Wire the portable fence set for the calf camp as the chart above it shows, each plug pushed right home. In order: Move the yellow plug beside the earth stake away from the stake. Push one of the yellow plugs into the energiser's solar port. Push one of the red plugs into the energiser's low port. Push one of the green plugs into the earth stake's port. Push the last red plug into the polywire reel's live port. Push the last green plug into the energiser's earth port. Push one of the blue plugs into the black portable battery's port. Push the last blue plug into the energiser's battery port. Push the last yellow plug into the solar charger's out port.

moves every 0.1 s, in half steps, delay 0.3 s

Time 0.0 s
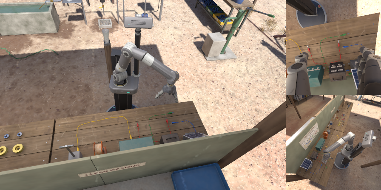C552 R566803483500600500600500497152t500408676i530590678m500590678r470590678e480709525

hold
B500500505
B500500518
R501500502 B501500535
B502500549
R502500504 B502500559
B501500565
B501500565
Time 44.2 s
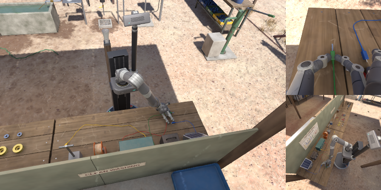C552 R588880493569572504509497400008t500482675i530616664m500513677r470617663e496744477

R471406425497530524500i500492505r500492505
R472398427502532521500i500492505r500492505
R472394431504530516500i500492504r500492504
R471390438507528512500r500492504
R473384446508526507500i500496502r500493504
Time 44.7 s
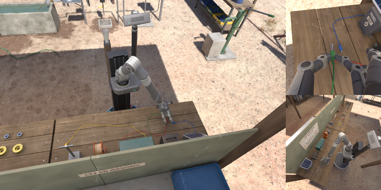C552 R581857477554583488486494401008t500482675i530604672m500513677r470606670e489721498

R475380454510522502500i500496502
R478380459512518498500
R483378464512516493500
R486376469512514489500
R486374478510510485500
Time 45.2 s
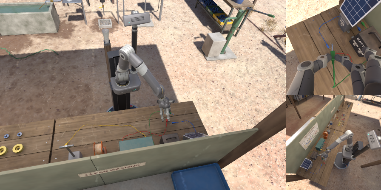C552 R573826462545588483463501407008t500482675i530596676m500513677r470596676e476709517

R488374482511508483500
R489372483510504481500
R489374488509502479500
R489374492506500477500
R490374494505496475500
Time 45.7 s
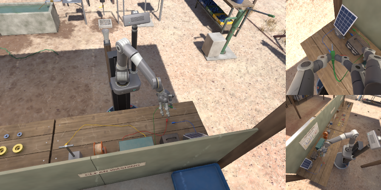C552 R570791455554583486454516413008t500482675i530595677m500513677r470595676e468705532

R490372498505494475500
R489374501505494475500
R488374507502492474500
R487374509499490473500
R484376513499488473500e504502516
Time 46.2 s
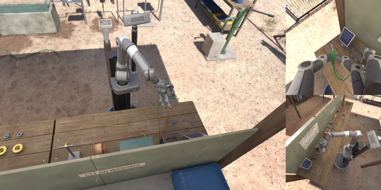C552 R567756454571570491461529413008t500482675i530595677m500513677r470595676e467703544

R483378516497488474500
R481378519497486474500
R479378525495484473500
R477378524495484473500
R477380528495482473500
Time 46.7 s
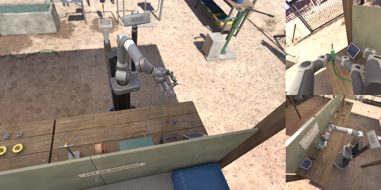C552 R564721458586551498477536409008t500482675i530595677m500513677r470595676e467703549

R475382534493480474500
R472386537490478473500
R469390539489478476500
R468390542489478476500
R465394546489476476500
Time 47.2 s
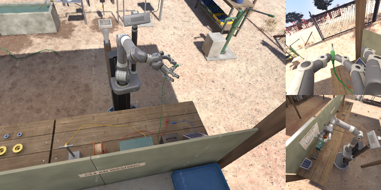C552 R557688467595530511501532405008t500482675i530595677m500513677r470595676e466703548

R463396549488476477500
R461400550485474476500
R460402553485474476500
R462406552488474477500
R466412547490476478500
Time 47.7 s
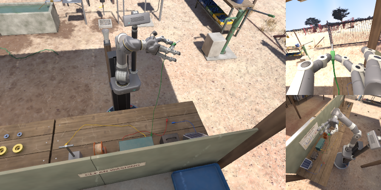C552 R548657481595512529526518405008t500482675i530595677m500513677r470595676e464703542

R473434535492480481500
R483458523495486487500
R492478511
hold
hold
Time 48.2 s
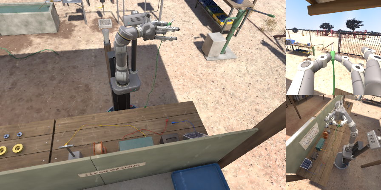C552 R539635493588500547547500412008t500482675i530595677m500513677r470595676e463705530

hold
hold
hold
hold
hold
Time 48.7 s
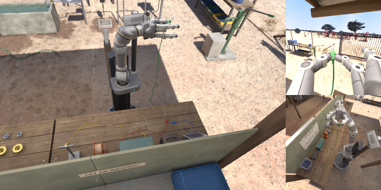C552 R538633494587498549549500413008t500482675i530595677m500513677r470595676e463705528

hold
hold
hold
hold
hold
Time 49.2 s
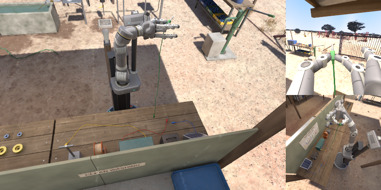C552 R538633494587498549549500413008t500482675i530595677m500513677r470595676e463705529

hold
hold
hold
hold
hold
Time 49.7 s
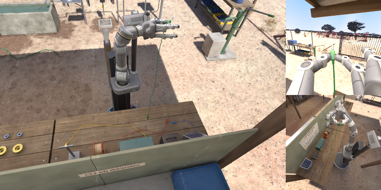C552 R538633494587498549549500413008t500482675i530595677m500513677r470595676e463705528

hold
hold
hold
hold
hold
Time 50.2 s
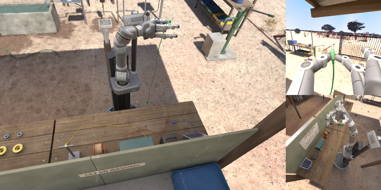C552 R538633494587498549549500413008t500482675i530595677m500513677r470595676e463705528

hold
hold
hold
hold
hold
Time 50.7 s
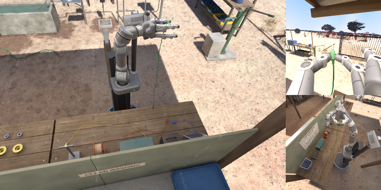C552 R538633494587498549549500413008t500482675i530595677m500513677r470595676e463705528

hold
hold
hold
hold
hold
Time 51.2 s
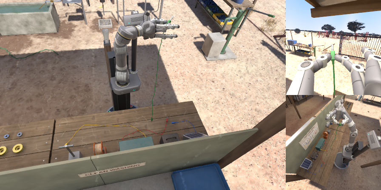C552 R538633494587498549549500413008t500482675i530595677m500513677r470595676e463705528

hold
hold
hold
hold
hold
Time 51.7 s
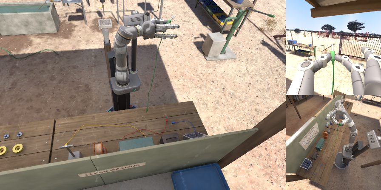C552 R538633494587498549549500413008t500482675i530595677m500513677r470595676e463705528

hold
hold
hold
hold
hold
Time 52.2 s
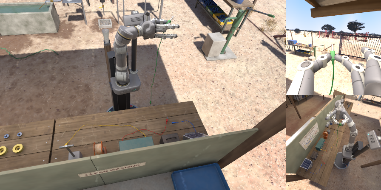C552 R538633494587498549549500413008t500482675i530595677m500513677r470595676e463705528

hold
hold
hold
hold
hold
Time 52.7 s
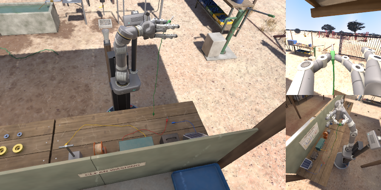C552 R538633494587498549549500413008t500482675i530595677m500513677r470595676e463705528

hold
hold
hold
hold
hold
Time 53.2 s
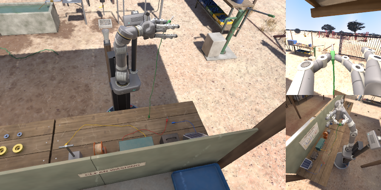C552 R538633494587498549549500413008t500482675i530595677m500513677r470595676e463705528

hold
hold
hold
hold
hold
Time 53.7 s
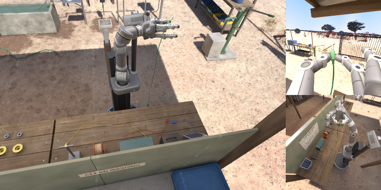C552 R538633494587498549549500413008t500482675i530595677m500513677r470595676e463705528

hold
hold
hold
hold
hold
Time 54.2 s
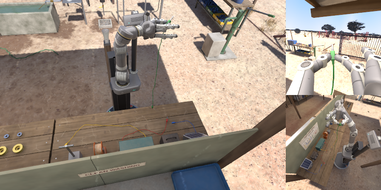C552 R538633494587498549549500413008t500482675i530595677m500513677r470595676e463705528

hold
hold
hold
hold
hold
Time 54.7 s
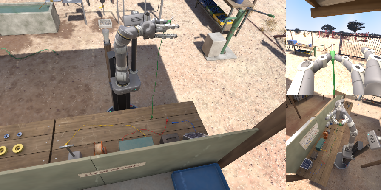C552 R538633494587498549549500413008t500482675i530595677m500513677r470595676e463705528

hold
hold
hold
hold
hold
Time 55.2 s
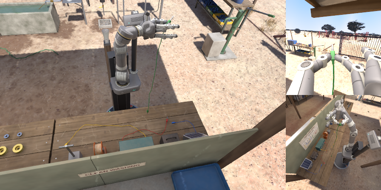C552 R538633494587498549549500413008t500482675i530595677m500513677r470595676e463705528

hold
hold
Rt500531483m500456472r500499500
hold
hold
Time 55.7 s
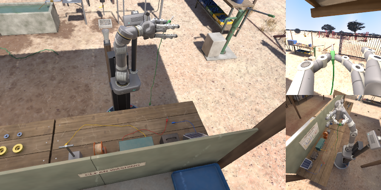C552 R538633494587498549549500413008t500482675i530595677m500513677r470595676e463705528

hold
hold
hold
hold
hold
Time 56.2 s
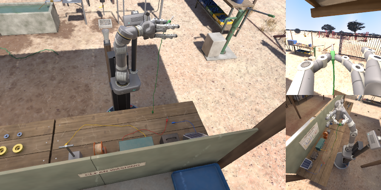C552 R538633494587498549549500413008t500482675i530595677m500513677r470594676e463705528

hold
hold
hold
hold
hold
